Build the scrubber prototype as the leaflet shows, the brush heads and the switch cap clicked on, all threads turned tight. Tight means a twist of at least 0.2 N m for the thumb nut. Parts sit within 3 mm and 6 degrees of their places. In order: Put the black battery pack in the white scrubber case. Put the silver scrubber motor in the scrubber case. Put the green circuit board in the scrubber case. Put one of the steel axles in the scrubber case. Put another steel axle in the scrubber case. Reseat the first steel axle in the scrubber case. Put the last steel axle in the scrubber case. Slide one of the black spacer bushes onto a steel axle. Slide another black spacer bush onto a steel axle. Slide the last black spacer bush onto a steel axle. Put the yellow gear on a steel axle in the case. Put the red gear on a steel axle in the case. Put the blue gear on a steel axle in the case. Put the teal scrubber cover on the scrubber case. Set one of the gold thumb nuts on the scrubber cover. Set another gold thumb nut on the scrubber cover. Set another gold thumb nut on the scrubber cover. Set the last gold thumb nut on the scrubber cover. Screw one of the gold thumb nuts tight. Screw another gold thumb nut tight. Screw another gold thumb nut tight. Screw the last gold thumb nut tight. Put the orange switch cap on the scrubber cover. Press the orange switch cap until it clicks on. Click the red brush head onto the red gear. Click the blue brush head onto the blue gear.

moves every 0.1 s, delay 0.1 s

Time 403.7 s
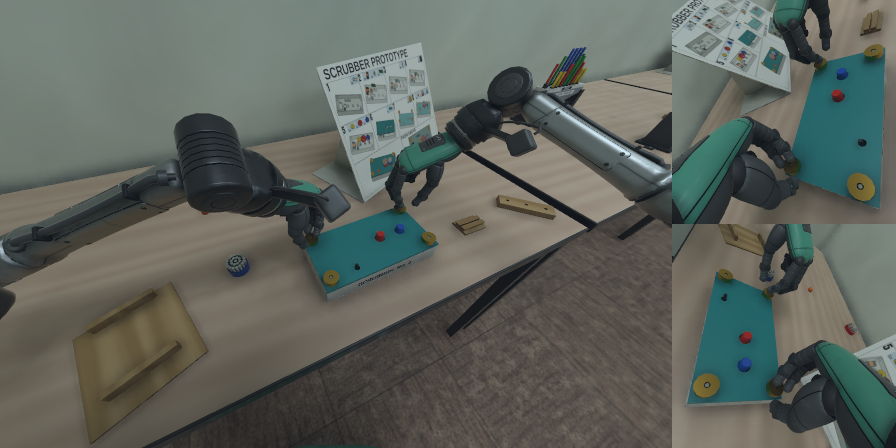C546 R539573338500600500401500512016t515532624i524563625m506563625r490540566l479539560e605543268 L489572314500600500460500408016t515469624i524438625m506437625r490460566l478461560e400550269 E500526

R497505493500552500500 L496504501500529500500
R496505495499553500500i500501501e514492486 L497503502499529500500
R495505496499553500500 L497503503499529500500
R495505496500553499500i500503501m501498500 L497503503499529500500
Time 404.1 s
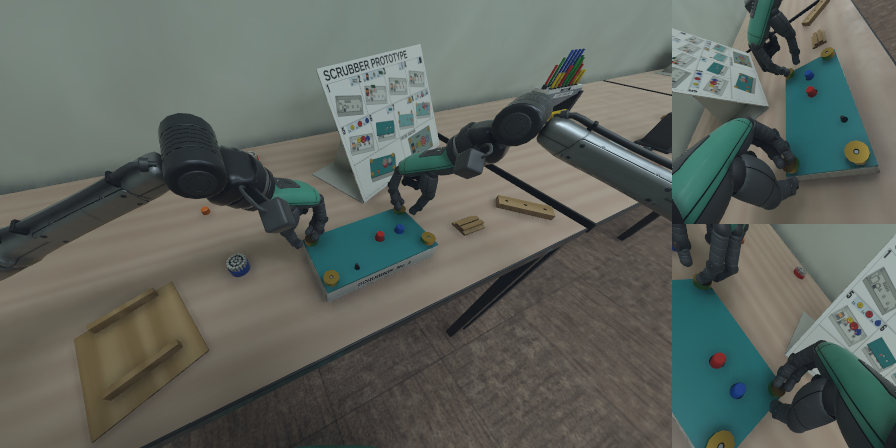C546 R537574336500600500433500574016t515532624i524560625m506564625r490540566l479539560e613542260 L488573315500600501428500431016t515469624i524437625m506438625r490460566l478461560e396550266 E500526

R495505497499553499500i500504501m501498501 L498503503499530500500
R495504499499553500500i500505502m500497501 L499503503499530500500i500502500
R494505501499554499500e466503532 L499503503500529500500
R497503500499531499500i500503501 L499501501i500502500
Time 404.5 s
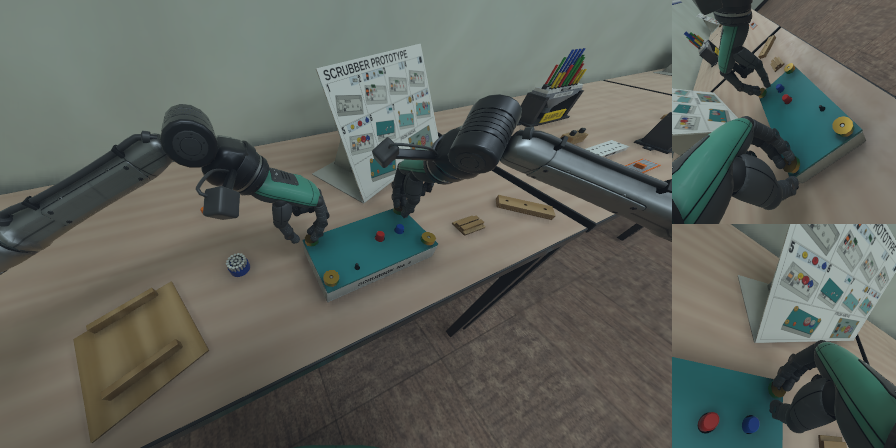C546 R535573335499600501502499600017t515532624i523562625m507564626r490540566l479539560e608542266 L487573317500600500406500467017t515469624i524437625m506438625r490460566l478461560e397551266 E500526

R501499498499490499500 L499497499499495501500
R505497498498459499500i501503500m500496499 L500495497499478501500e491492495
R507497498499448500500i501501499m500496499 L502495496500471501500
R507498500500447500500i500499499m500500499 L502497496500470500500
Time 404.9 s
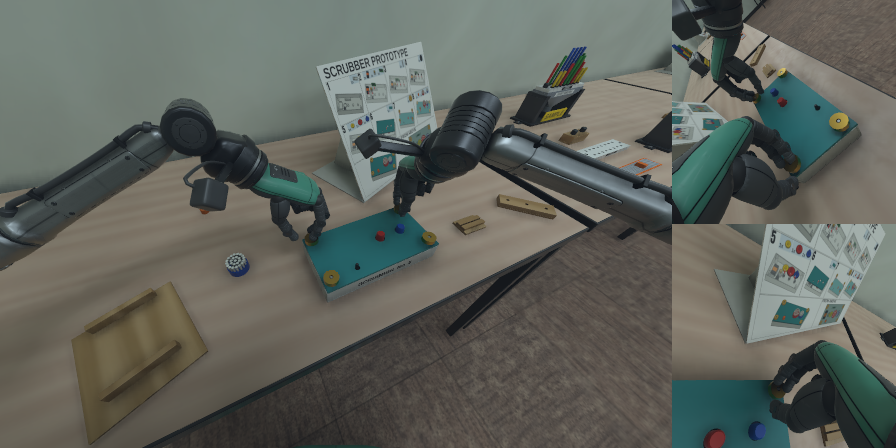C546 R535572335500600500502500600017t515532624i523565626m506561626r490540566l479539560e607541266 L487572316500600500406500466016t515469624i524438625m506437625r490460566l478461560e397550266 E500526

R506499502500447501500i500498500m500502500 L502500497500471500500i500499500
R505499505500446501500i500498500 L502501497500471500500
R505499506500446501500 L502500497500471501500
R504500506500447501500e485503516 L503500498500471501500
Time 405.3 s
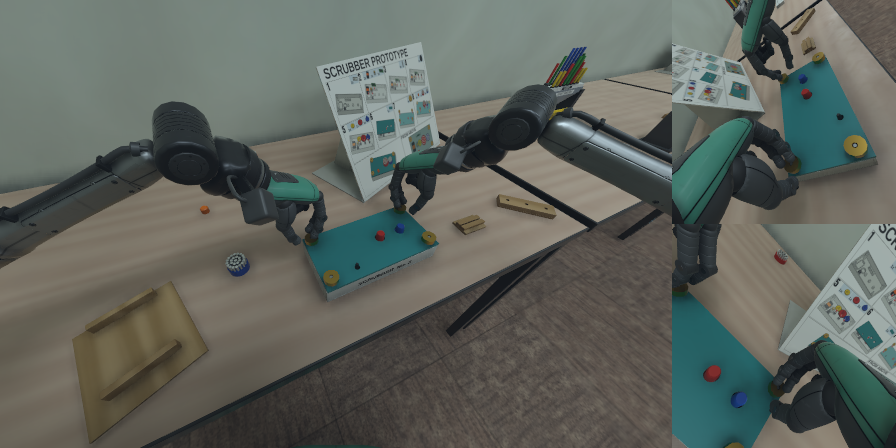C546 R537572335501600499432501574016t515532624i524563626m506562625r490540566l479539560e613542260 L488572315500600500428500430016t515469624i524438625m506437625r490460566l478461560e395548265 E500526

R503500506500447501500e476502524 L503500498500471500500
R501502503500470501500e485502515 L502502499500489500500
R499507498500513500500 L498508501500523500500
R498509495500545499500 L495509502499547500500
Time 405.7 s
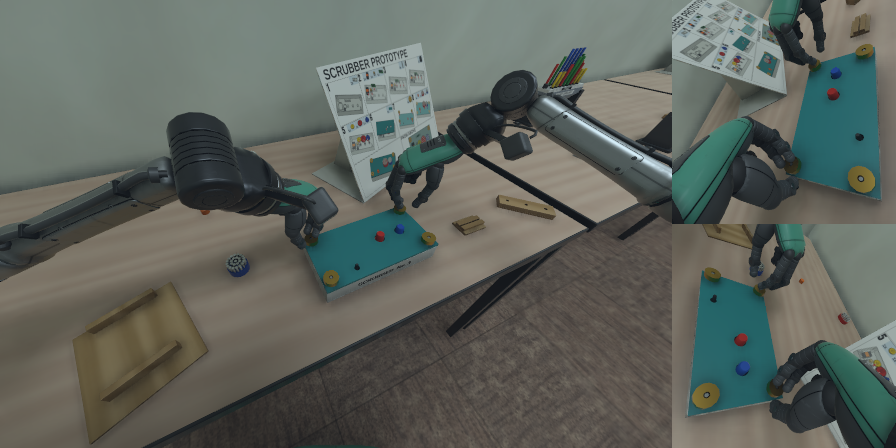C546 R538573338500600499402500517016t515532624i524563626m506562625r490540566l479539560e606543267 L489572314500600500455500411016t515469624i524438625m506437625r490460566l478461560e399549268 E500526

R498507494501554499500 L494506504500553500500
R498506496500544500500 L497504505500544499500
R500502499500507500500 L500501502499507499500i500502500
R503497503499470500500i500503501m500498500 L501496497499470501500e501503500
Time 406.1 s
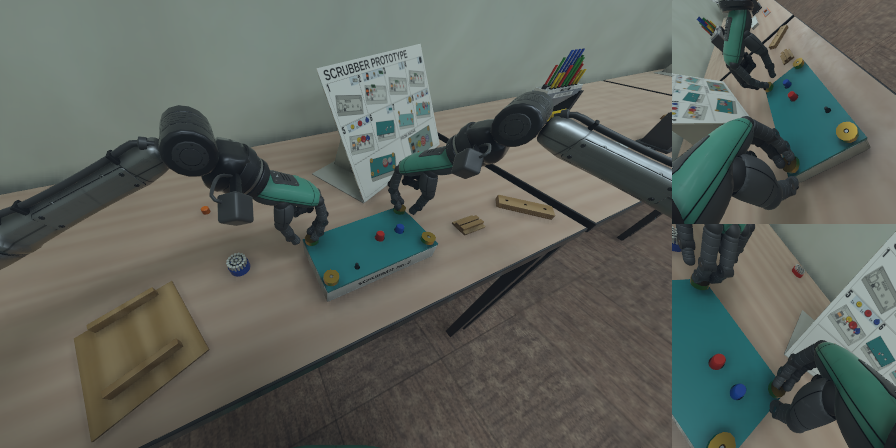C546 R537573336500600501431499572016t515532624i524560625m507564625r490540566l479539560e613542261 L487573316500600501410500457017t515469624i524436625m506438625r490460566l478461560e396549266 E500526

R504496505499450500500m500498500 L503495495499450501500i500501500e507504504
R503496506500445501500 L505496496500445500500
R501498504501459501500 L504498498501459500500
R500500502500480500500i500499500 L502499499501481500500
